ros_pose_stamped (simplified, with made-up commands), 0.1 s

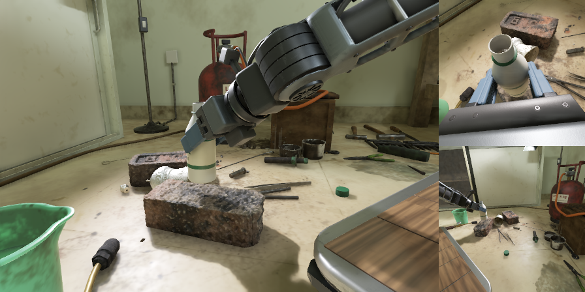R 642 245 177, 81 14 -57, 17 -99 0, 54. Camera 242 448 291, 83 -49 -27, -52 -85 -2
pose: {position: {x: 0.6419, y: 0.2455, z: 0.1771}, orientation: {x: -0.882, y: -0.076, z: -0.464, w: 0.041}}
gripper: {position: 0.0539}

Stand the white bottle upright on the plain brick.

pose: {position: {x: 0.6375, y: 0.2510, z: 0.1615}, orientation: {x: -0.883, y: -0.076, z: -0.462, w: 0.041}}
gripper: {position: 0.0483}
